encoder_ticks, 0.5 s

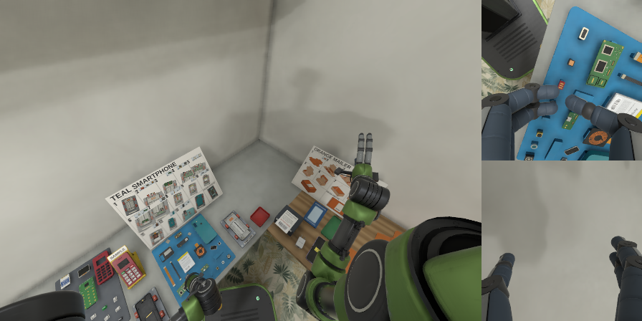R joints 40 0 138 1 -75 -19, 500 -538 1274, 87 -46 20, -3 34 94, 126, tips 0 -75 146, 12 74 147, -12 74 147. L joints -59 -34 111 -42 -96 -66, 216 166 786, 7 8 -99, 60 79 10, 7, tips 0 13 130, 12 -12 131, -12 -12 131. Torso joints 701. Base. Camera 110 -11 1707, 67 -9 -73, -13 -99 0
2508,2046,3621,2054,1195,1833,126,0,-75,146,12,74,147,-12,74,147,1377,1667,3315,1567,951,1300,7,0,13,130,12,-12,131,-12,-12,131,701,0,0,2048

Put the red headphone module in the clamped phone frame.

2508,2045,3621,2054,1195,1833,126,0,-75,146,12,74,147,-12,74,147,1376,1681,3262,1570,977,1326,8,0,13,130,12,-12,131,-12,-12,131,701,0,0,2048
